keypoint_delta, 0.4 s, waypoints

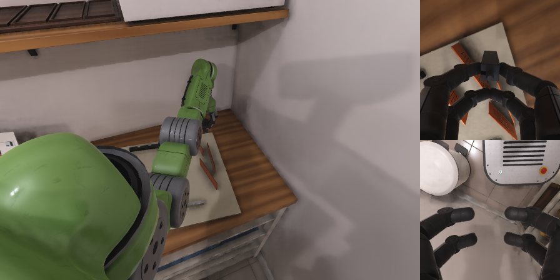R 237 831 -93, 1 100 0, -78 0 63, 34, tips 19 -25 130, 18 25 131, -18 25 131, -18 -25 130. L -22 593 669, 0 100 0, 99 0 -16, 15, tips 19 15 146, 18 -16 146, -18 -5 142, -18 5 142. Base. Head 39 46. Camera 1599, 0 72 69, 100 0 0

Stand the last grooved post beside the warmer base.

R500500499500500501500500501t500500500i500500500m500500500r500500500 L501470500485500502514500497t500475487i500537479m500524485r500477486 B500500500 E499500
